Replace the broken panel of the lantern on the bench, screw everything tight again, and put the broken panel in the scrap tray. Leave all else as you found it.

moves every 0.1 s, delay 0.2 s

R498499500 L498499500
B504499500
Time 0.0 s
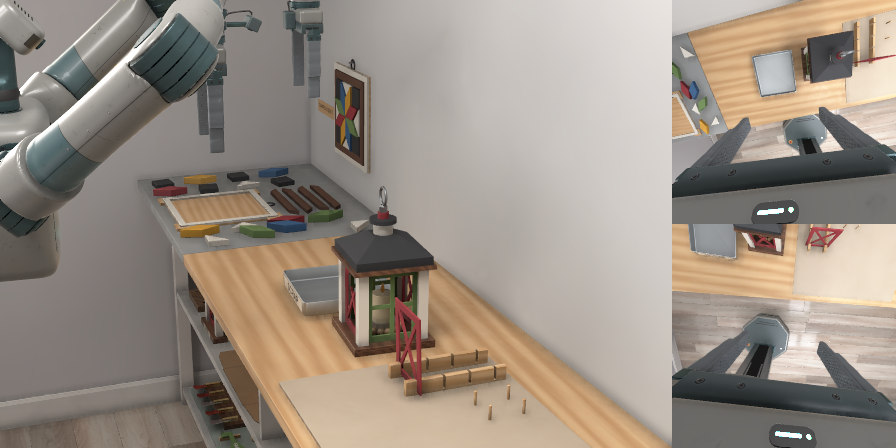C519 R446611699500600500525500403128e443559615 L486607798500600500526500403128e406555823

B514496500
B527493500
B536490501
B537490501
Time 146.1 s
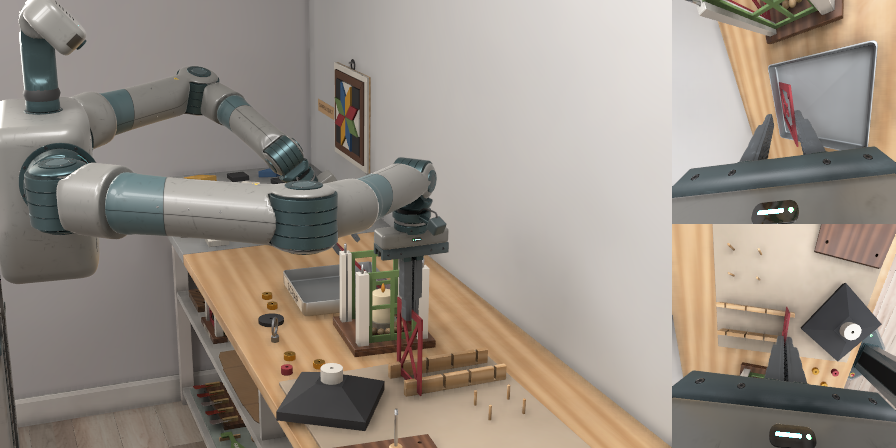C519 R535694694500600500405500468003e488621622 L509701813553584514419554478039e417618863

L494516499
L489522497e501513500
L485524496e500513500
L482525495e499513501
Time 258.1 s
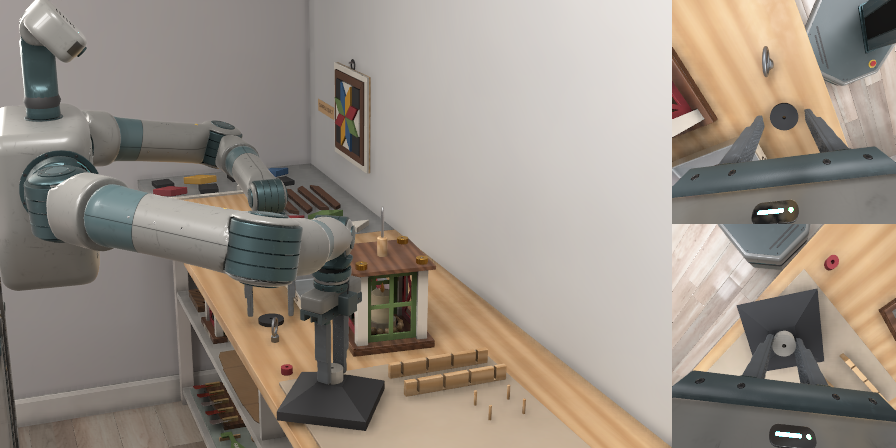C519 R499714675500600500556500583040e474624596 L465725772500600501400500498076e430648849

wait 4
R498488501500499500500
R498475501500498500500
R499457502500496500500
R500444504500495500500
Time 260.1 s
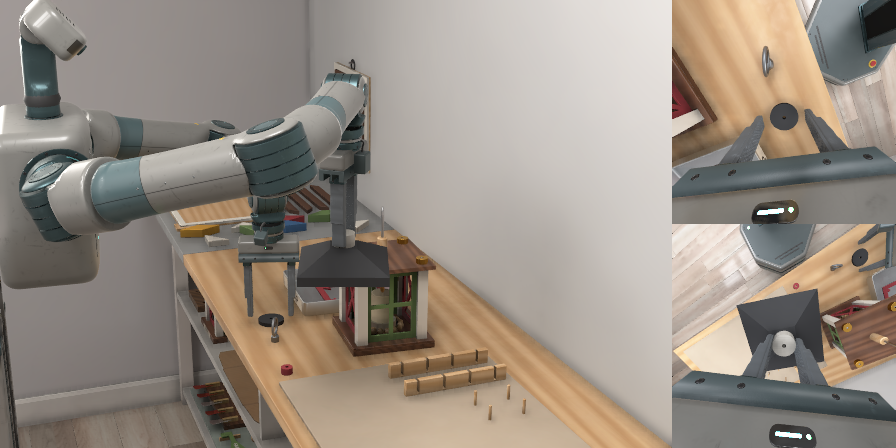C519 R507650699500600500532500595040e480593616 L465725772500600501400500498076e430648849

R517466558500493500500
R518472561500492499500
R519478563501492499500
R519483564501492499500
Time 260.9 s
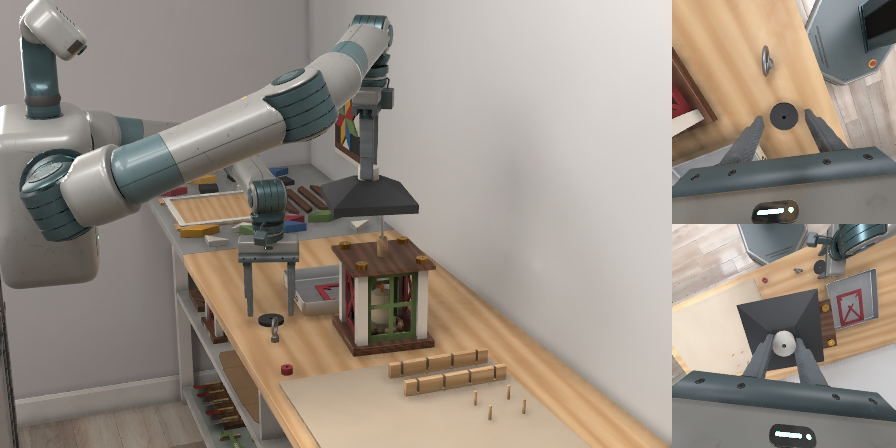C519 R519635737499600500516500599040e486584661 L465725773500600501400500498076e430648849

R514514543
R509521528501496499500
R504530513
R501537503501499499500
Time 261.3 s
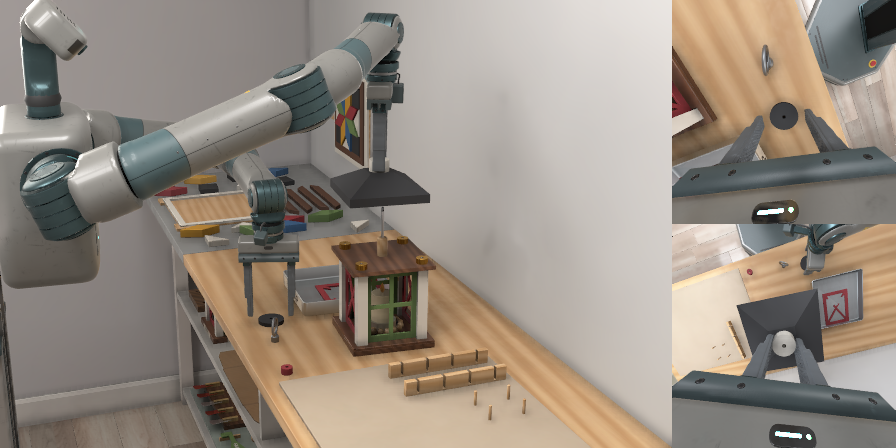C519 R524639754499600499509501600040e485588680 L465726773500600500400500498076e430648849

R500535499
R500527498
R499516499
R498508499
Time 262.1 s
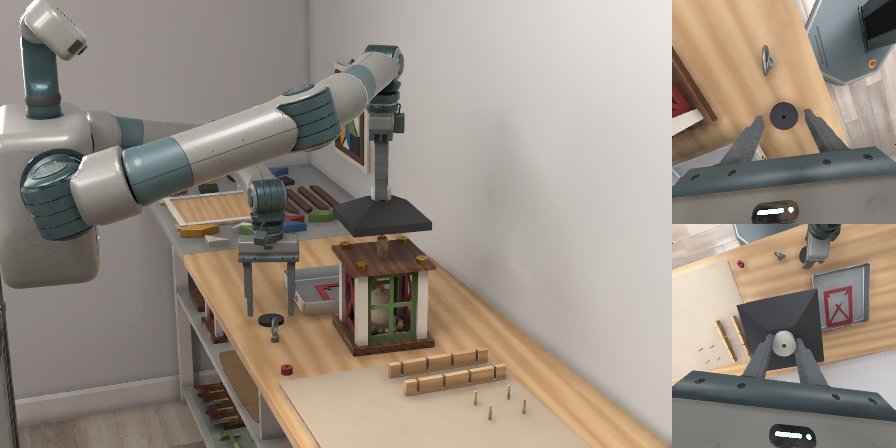C519 R525653755500600500509500600040e488595679 L465725773500600500400500498076e430648849

hold
hold
R499499497
hold
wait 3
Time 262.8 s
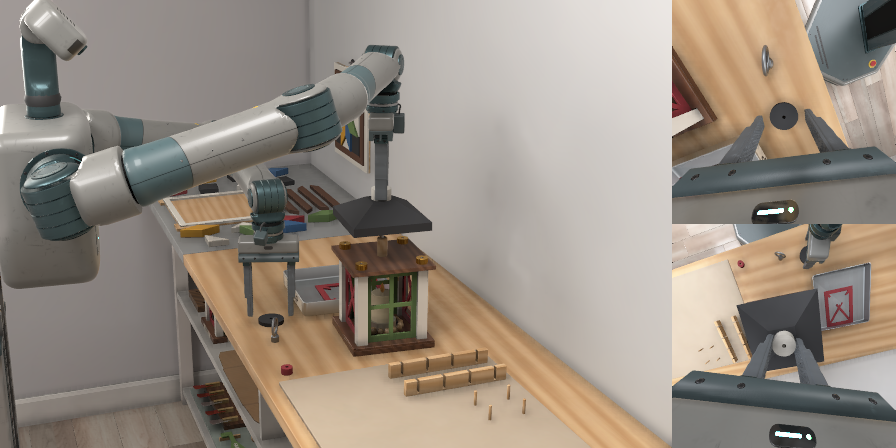C519 R525653755500600500509500600040e488595678 L465725773500600500400500498076e430648849

hold
R500500499
R501503498
R501505498
R500506498
R499506499
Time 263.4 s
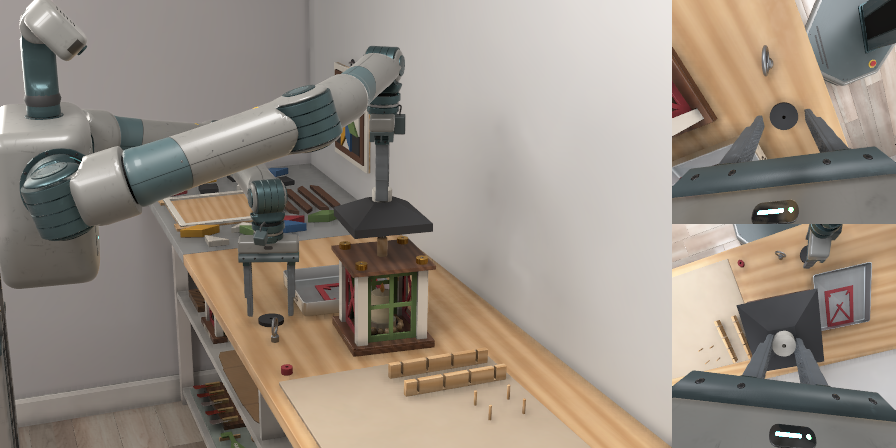C519 R525654755500600500509500600040e488596678 L465725773500600500400500498076e430648849

R499506499e500502503
R499506499
R499506499
R498506499
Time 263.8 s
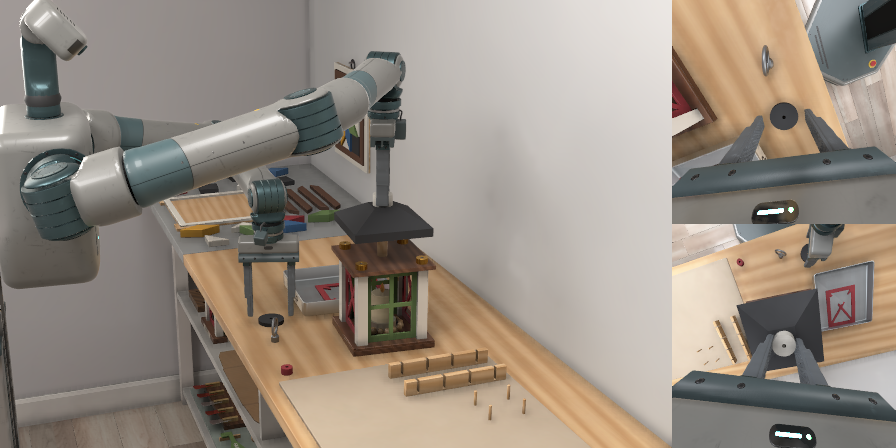C519 R525657755500600500509500600040e488596678 L465725773500600500400500498076e430648849

R498506499
R499506499
R499506499
R499506499
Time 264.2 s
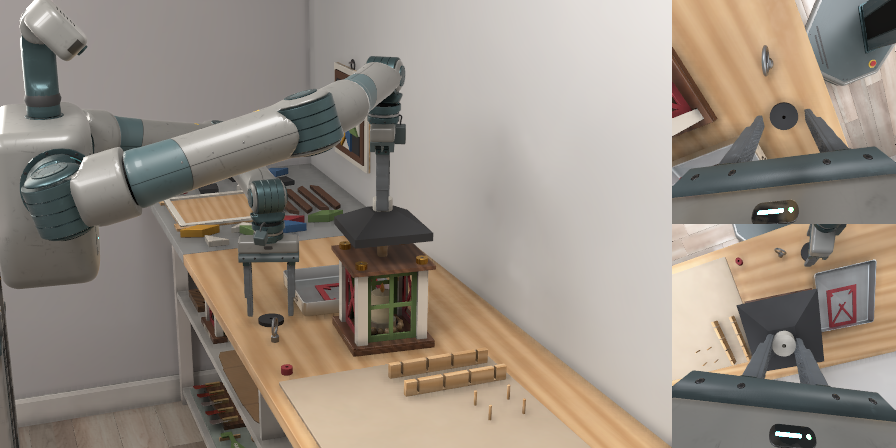C519 R525659755500600500509500600040e489597678 L465725773500600500400500498076e430648849

R499506499
R499506499
R499506498
R498506498
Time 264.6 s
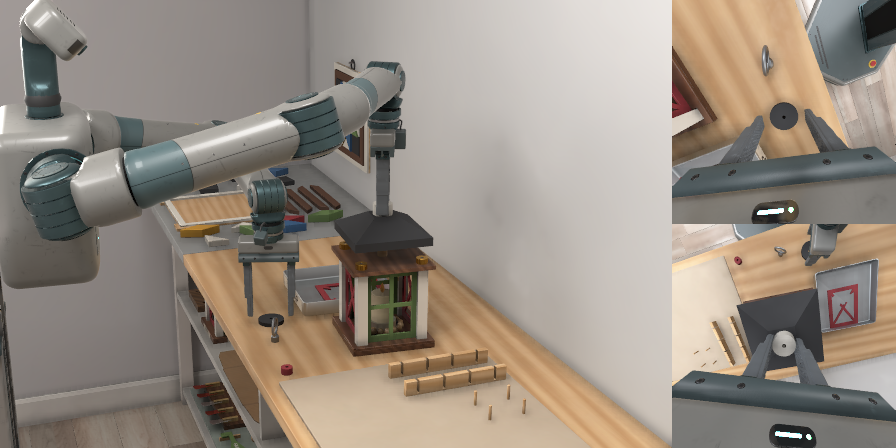C519 R525662755500600500509500600040e489598677 L465725773500600500400500498076e430648849

R498506498
R499506499
R499506499
R499506499
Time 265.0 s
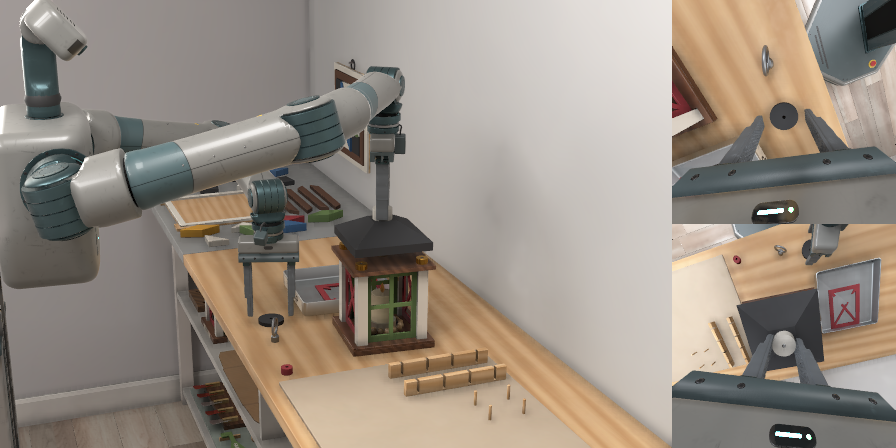C519 R525664755500600500509500600040e489600677 L465725773500600500400500498076e430648849

R498506499
R499506499
R499506499
R499506499
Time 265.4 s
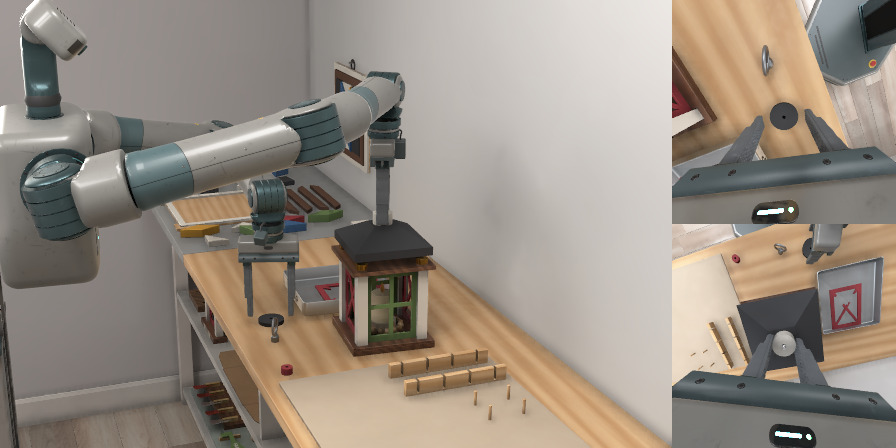C519 R525666755500600500509500600040e490601677 L465725773500600500400500498076e430648849

R499506499
R498506499
R499506499
R499506498
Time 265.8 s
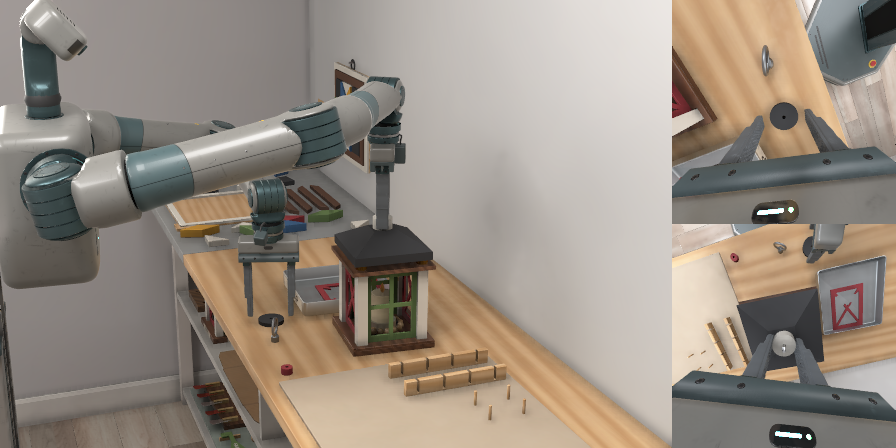C519 R525669755500600500509500600040e490602677 L465725773500600500400500498076e430648849

R499506498
hold
hold
R499501499
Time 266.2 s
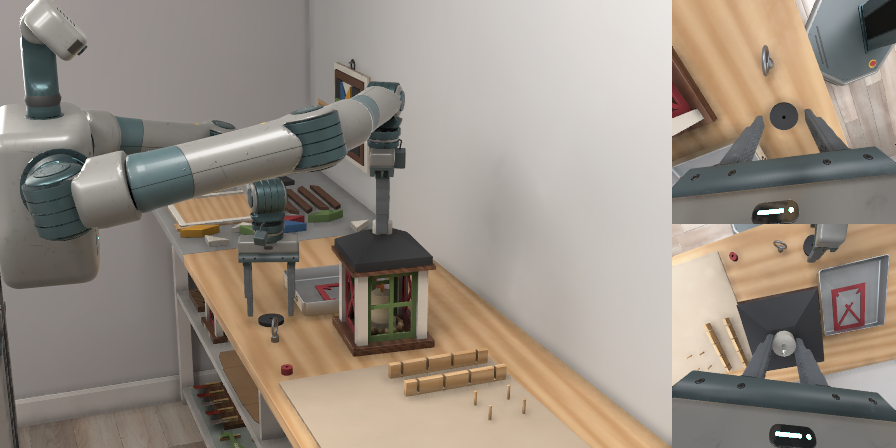C519 R525671755500600500509500600040e490603676 L465725773500600500400500498076e430648849

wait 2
L499505500
R499501499500500500521 L499510501
L499512502
L500510501
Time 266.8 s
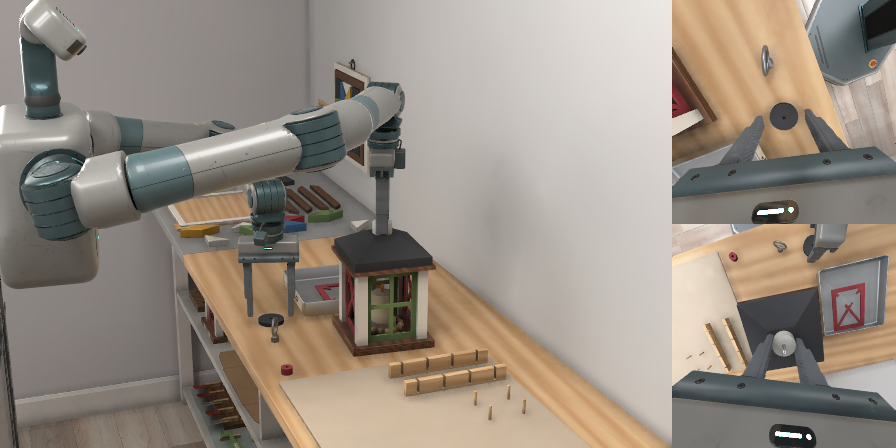C519 R525671755500600500509500600051e490604676 L465727773500600501400500498076e430649849

R499498499 L500506500
L499503499
hold
hold
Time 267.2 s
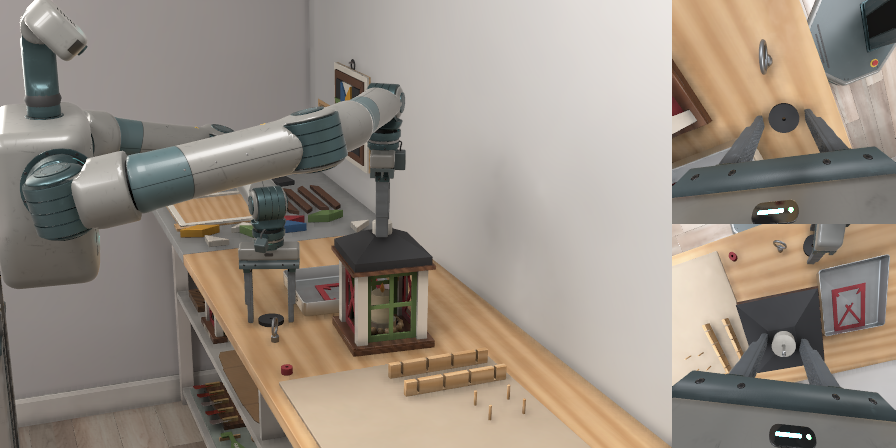C519 R525671755500600500509500600061e490604676 L465730773500600500400500498076e430650849

L499499500500500499460
L499499500500500500460
L499499500500500500460
L499499499500500500490
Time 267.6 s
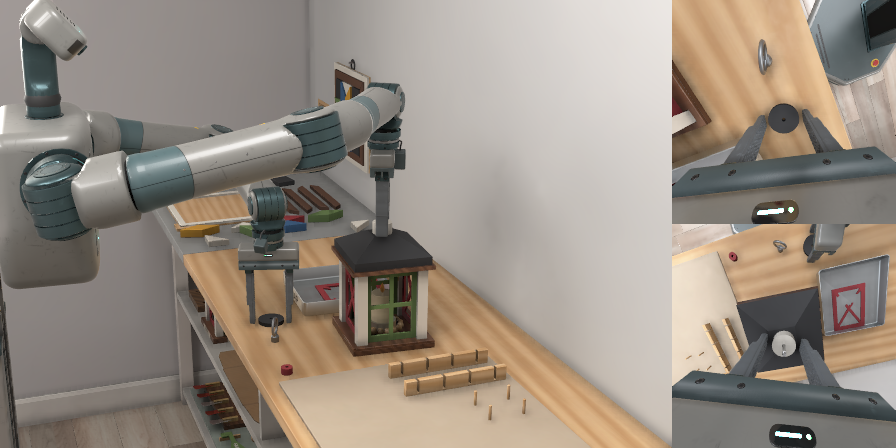C519 R525671755500600500509500600061e490604676 L465730773500600500400500498055e429651849

L500499499500500500490
L499499499500500500490
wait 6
L500499498
hold
hold
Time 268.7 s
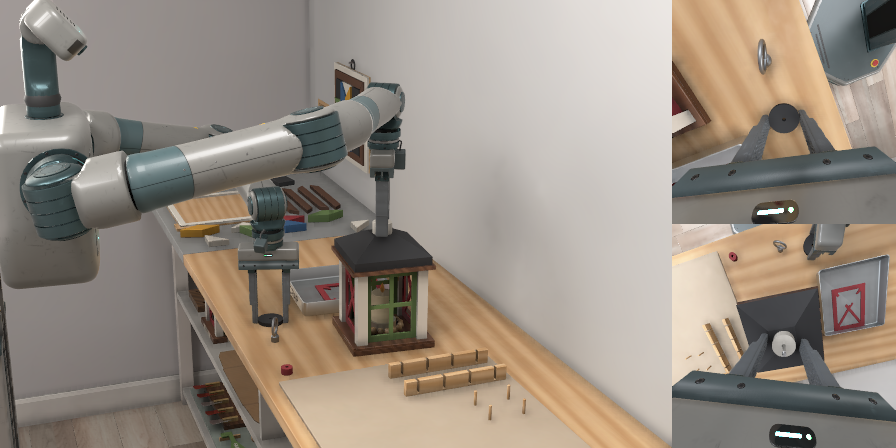C519 R525671755500600500509500600061e490604676 L465730773500600500400500498055e429651849

hold
hold
R499487499
R499475499
R498461499
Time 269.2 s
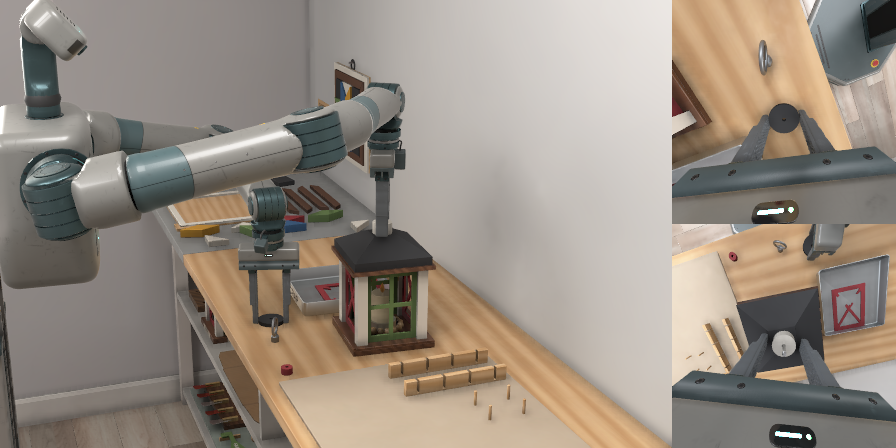C519 R525671755500600500509500600061e490603676 L465730773500600500400500498055e430651849

R495456496 L499498499
R485461488 L499489499500497500500
R475473477 L499476499500494500500
R462490465 L501459499500488500500e504477503
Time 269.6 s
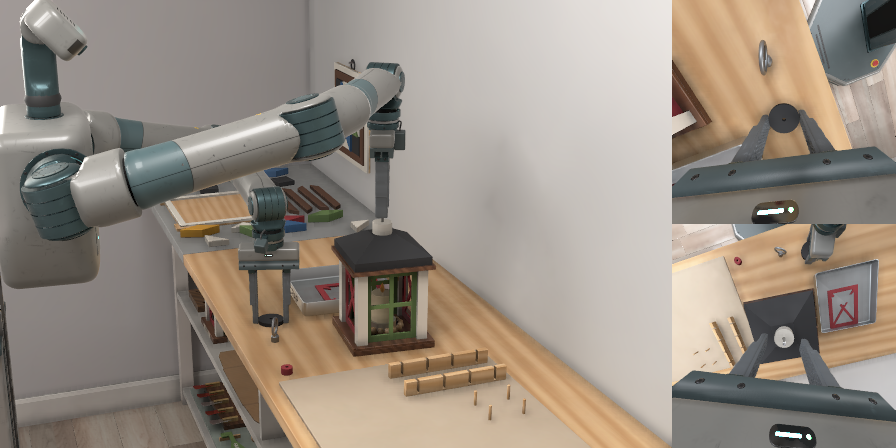C519 R524658754500600500509500600061e489596676 L465729773500600500400500497055e430650849

R454504456500500500479 L503445498500482500500
R449516453 L505437497500478500500
R449525453 L508434496500476500500
R450533455 L512434495500476500500
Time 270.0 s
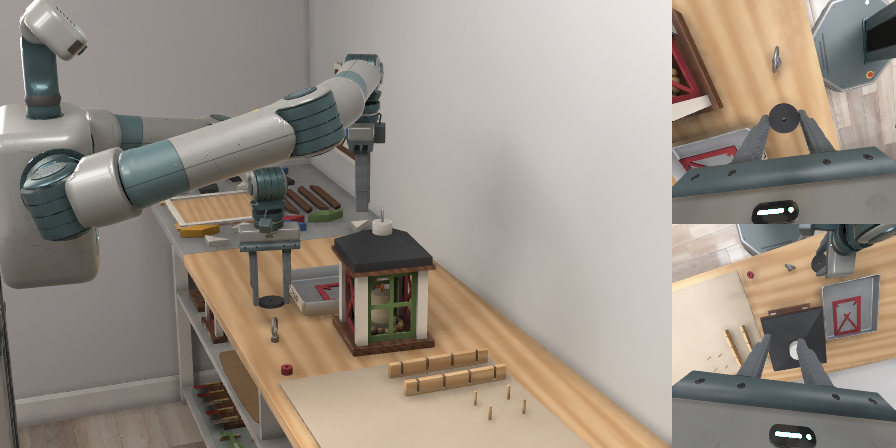C519 R511657742501600500509499600040e489594658 L466714773500600500402500480055e431642850

R453539457 L516434494500476500500
R456545460 L521436493500476501500
R458549462e500522467 L525437492500476501500e516461484
R461553466 L530440490500475500500
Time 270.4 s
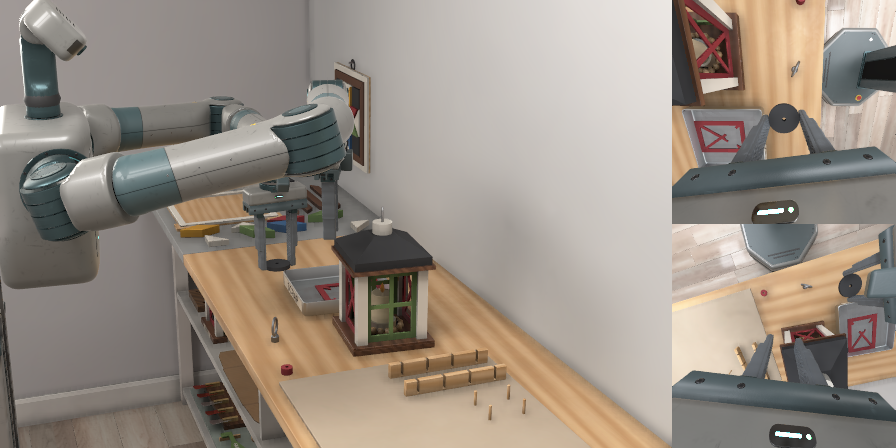C519 R495669727501600500509500600040e489598642 L471692771500600500412500453055e435630848

R465557469 L534442489500475500500
R469560474 L538447487500475499500
R474563477499500501500 L543451487500476500500
R479566482e503540492 L548455486500476499500
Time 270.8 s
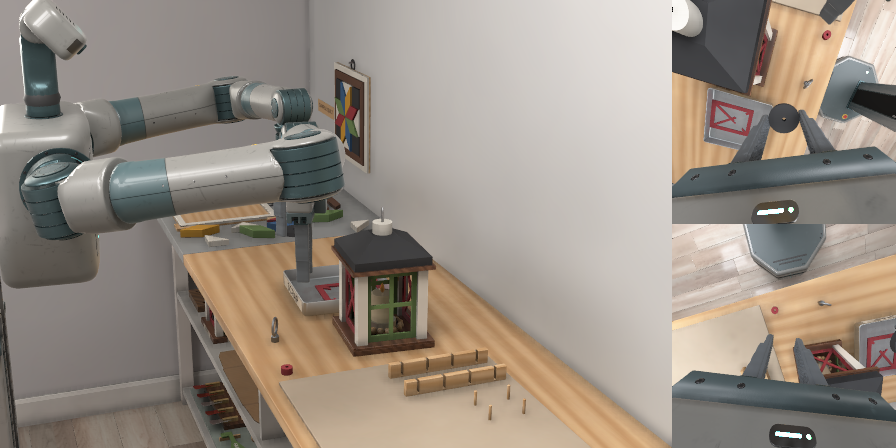C519 R484688717501600500509500600040e489607633 L482672768500600500429499430055e440617841

R483568485e502540496 L551459485500476499500
R488565489 L554465483500476499500e523476455
R491559493 L556471482500476499500e523478451
R495544497 L559477482501476499500
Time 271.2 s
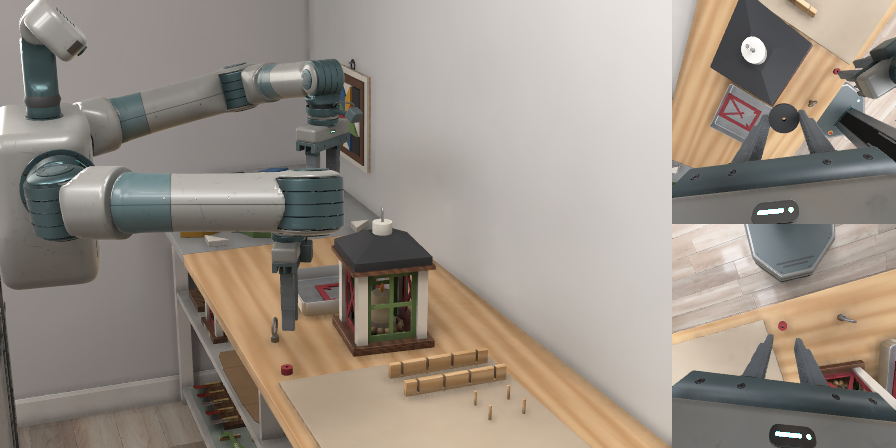C519 R478711711500600499509501600040e490621631 L499659763499600499451499413055e448609828

R496532498 L558487483501477499500
R498517499 L550495486500480498500
R499508500 L538503489500484498500
L522508494500490498500
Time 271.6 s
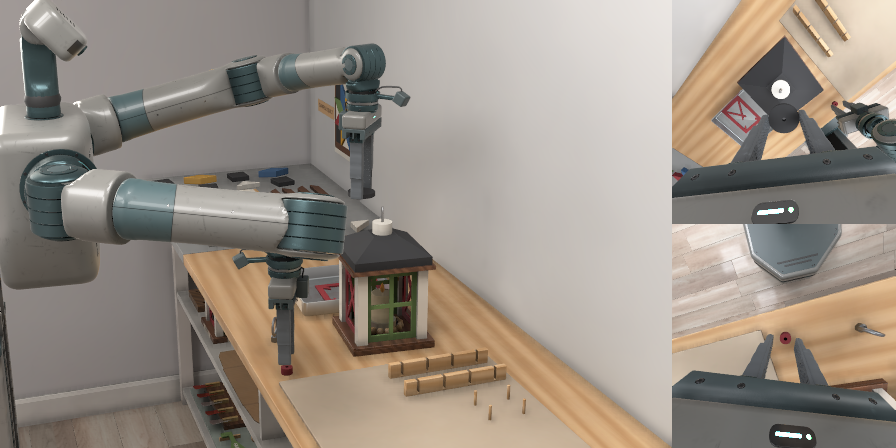C519 R477723710500600499509501600040e491628632 L519653757499600499476499403055e455603810

L510509498
L503508501
L500505501
L499503500
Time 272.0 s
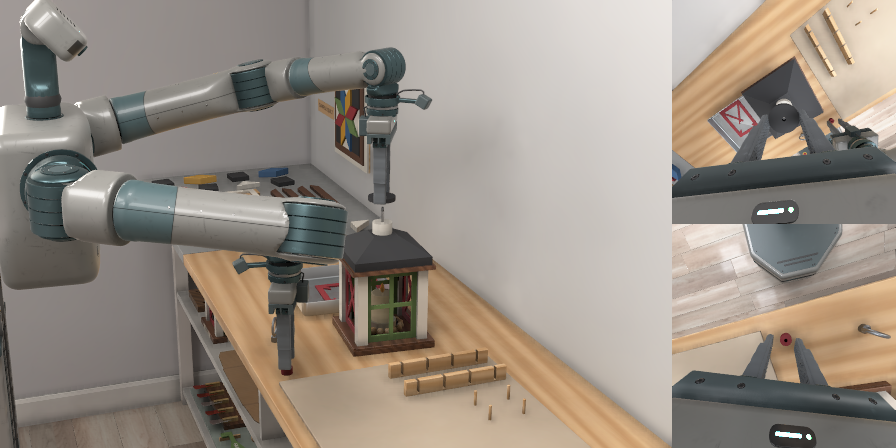C519 R477724710500600499509501600040e491629632 L525655755500600499484499401055e457605805

hold
hold
hold
hold
hold
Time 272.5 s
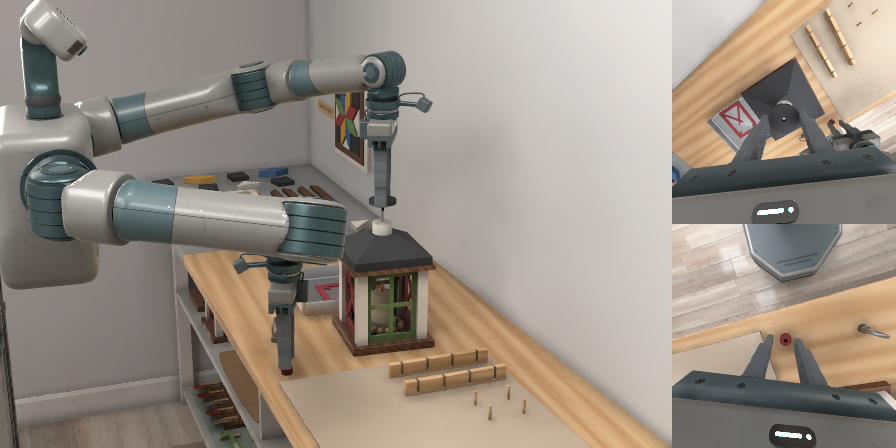C519 R477724710500600500509500600040e491629632 L525656755500600499484499401055e457605805

L498499501
R499500502 L497499502
hold
hold
L498499501500499500500
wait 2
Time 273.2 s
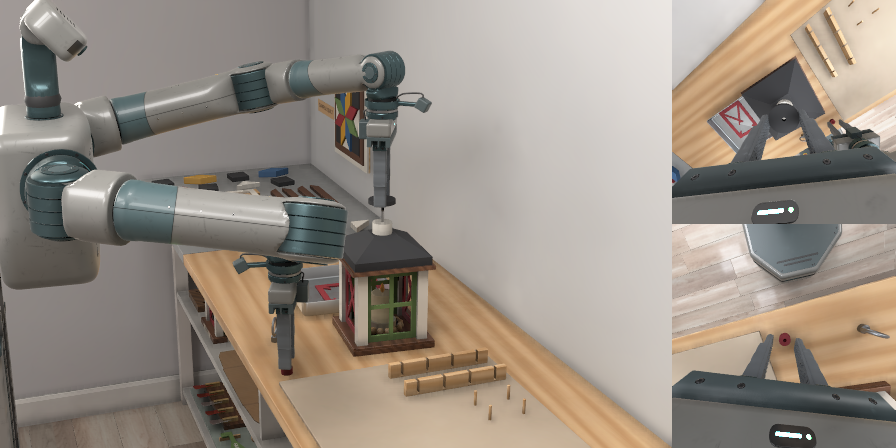C519 R477724711500600499509501600040e491629632 L525656755500600499484499401055e457606805

hold
L499500500
L500502500
L500504499
L499505499
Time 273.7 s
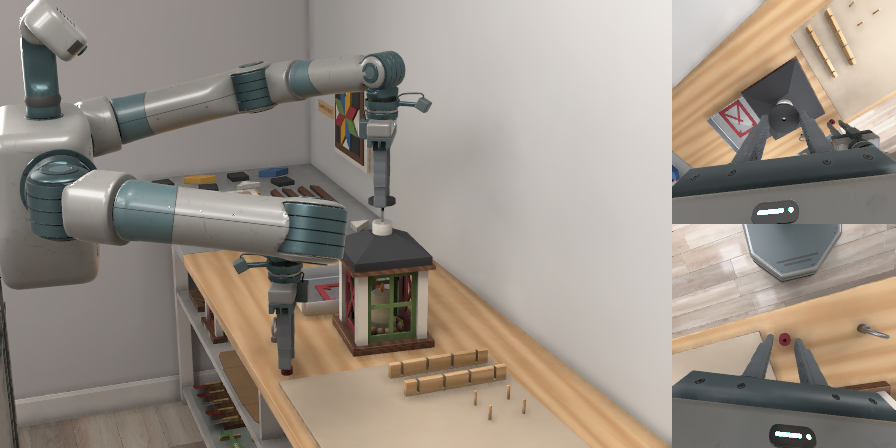C519 R477724711500600500509500600040e491629632 L525657755500600500485500401055e457606805

L499506500
L498506500
L498506501
L498506501
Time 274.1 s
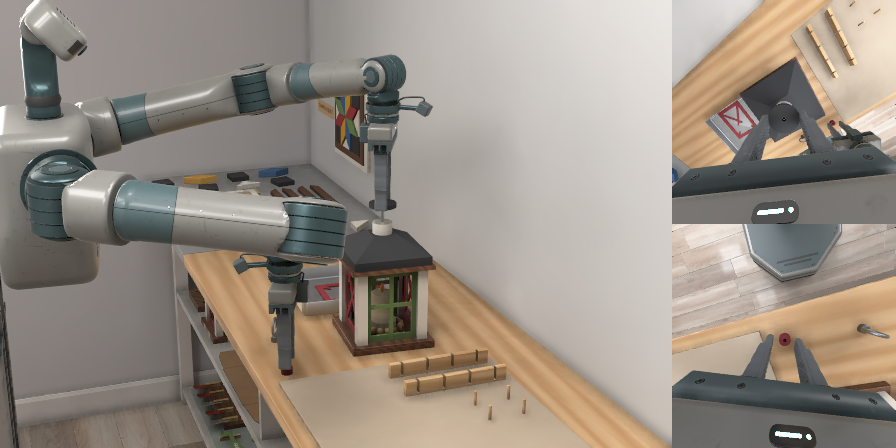C519 R477724710500600500509500600040e491629632 L525659755500600500485500401055e457607805

L498507501
L498507501
L498506501
L499506501
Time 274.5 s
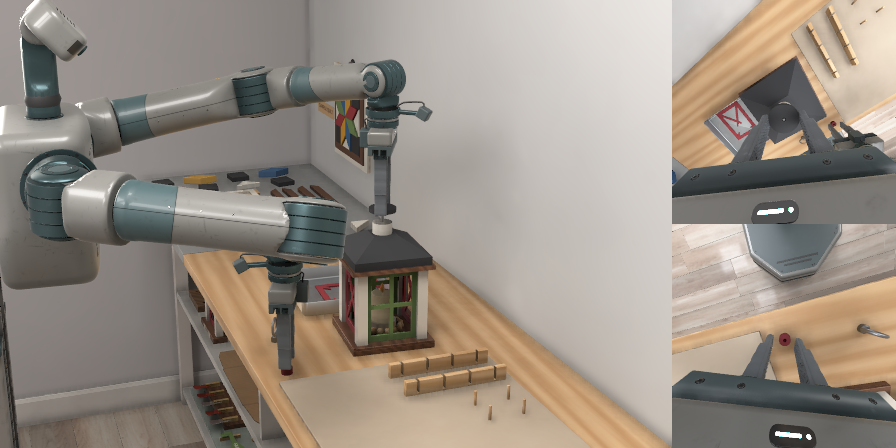C519 R477724710500600500509500600040e491629632 L525661755500600500485500401055e457609806

L499506500
L499506500
L498506500
L498506501e501502499
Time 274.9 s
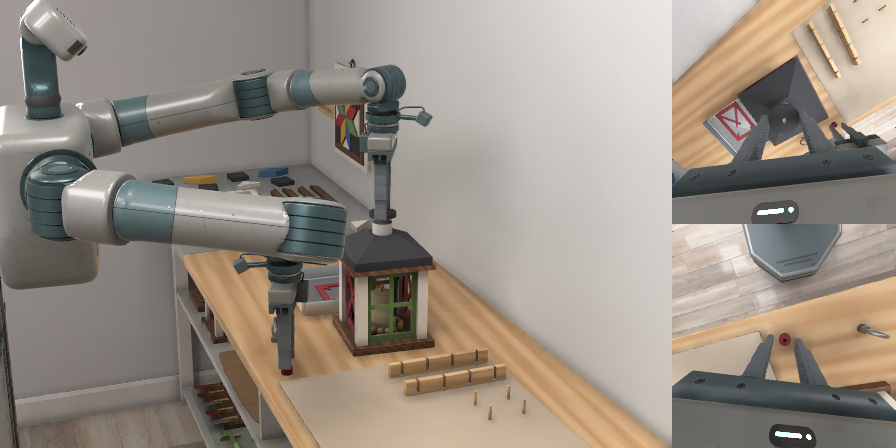C519 R477724711500600500509500600040e491629632 L525664755500600500485500401055e458610806

L498506501
L499506501
L498505500
hold
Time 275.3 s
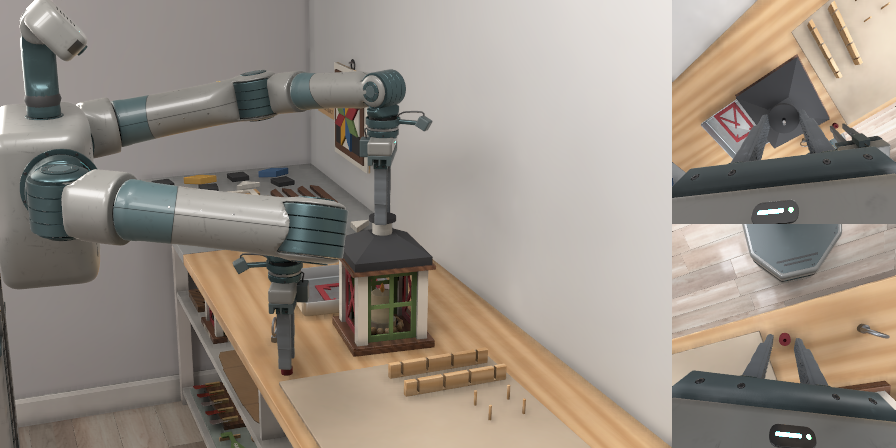C519 R477724711500600500509500600040e491629632 L525666755500600500485500401055e457611806

hold
L499499501
hold
hold
